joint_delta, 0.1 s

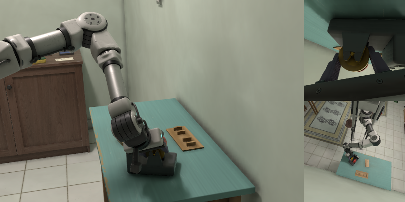R joints -29 102 122 121 126 94 10, 710 -31 74, 50 54 -68, -86 41 -30, 56. Torso joints 672. Camera 433 -993 608, 25 90 -35, 96 -28 -3

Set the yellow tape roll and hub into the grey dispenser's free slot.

R500500500500500500500512
